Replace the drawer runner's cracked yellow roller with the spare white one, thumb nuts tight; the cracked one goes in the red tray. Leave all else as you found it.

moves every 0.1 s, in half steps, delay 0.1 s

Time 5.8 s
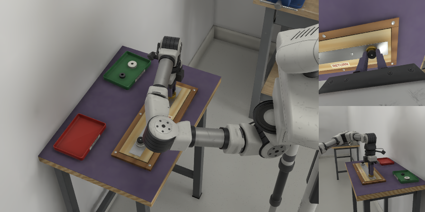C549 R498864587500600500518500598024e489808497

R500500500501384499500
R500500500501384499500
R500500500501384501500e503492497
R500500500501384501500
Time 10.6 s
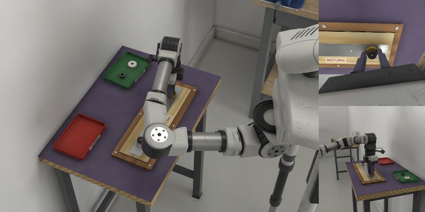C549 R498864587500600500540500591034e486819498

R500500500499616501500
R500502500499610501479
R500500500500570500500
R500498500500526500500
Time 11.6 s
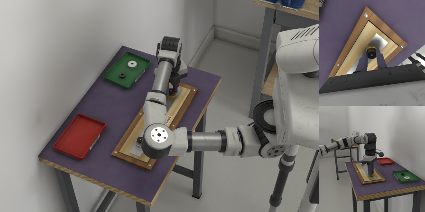C549 R498864587500600500591500540024e486820498

R500500500500404500500
R500500500500386500500
R500500500501384499500
R500500500501384499500
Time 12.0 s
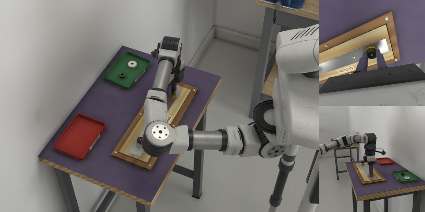C549 R498864587500600500538500592024e487815497

R500500500501384499500
R500500500501384499500
R501500501501384499500
R501500501501384499500
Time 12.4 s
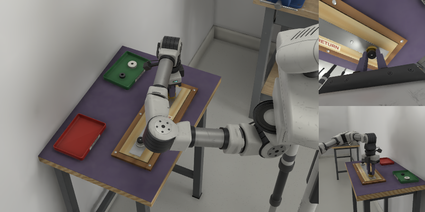C549 R498864587500600499456501590024e488809497

R501500501503384500500
R500500500503382500500
R500500500503382500500e509476495
R500500500503384500500e500502497
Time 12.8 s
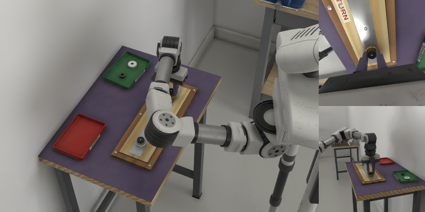C549 R498864587500600500403500525024e490803497

R500500500503384500500e500502497
R500500500501384501500e497508500
R500500500500384500500e499504501
R500500500501384499500e503494500
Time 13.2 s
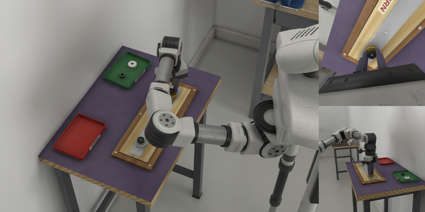C549 R498864587500600500417500444024e490804497

R500500500500384500500e499502499
R500500500501382499500
R500500500501382499500e499504499
R500500500500384500500e499504499
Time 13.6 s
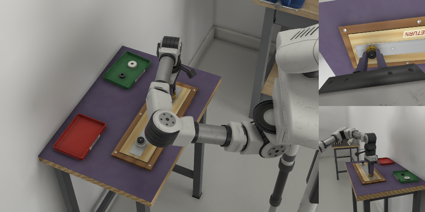C549 R498864587500600500489500401024e490803497

R500500500501384499500e503494500
R500500500503384500500e499506499
R500500500501392501510
R500500500500430500509e501496499
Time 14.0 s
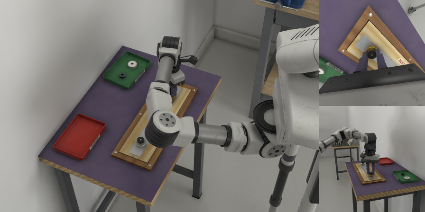C549 R498864587500600500566500425024e490803497

hold
R500500500501496501500
hold
hold
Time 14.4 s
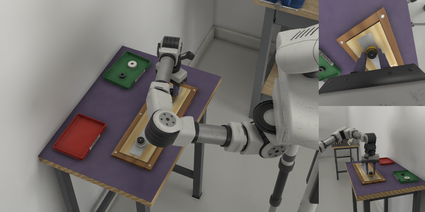C549 R498864587499600500574500433033e491803496

hold
hold
R499500501500548500500
R499500501500594500500
R500500500499614499500
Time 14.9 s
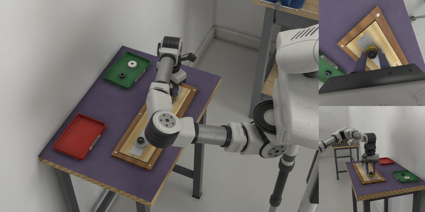C549 R498864587500600500548500412033e490805496

R500500500499616501500
R500500500499618501500e490534504
R500500500499616501500
R500500500500616500500
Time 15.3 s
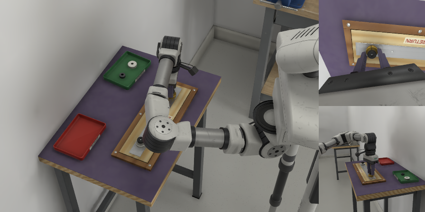C549 R498864587500600500466500406033e488812497

R500500500500616500500
R500500500499616501500
R500500500499616501500e494528505
R500500500500616500500
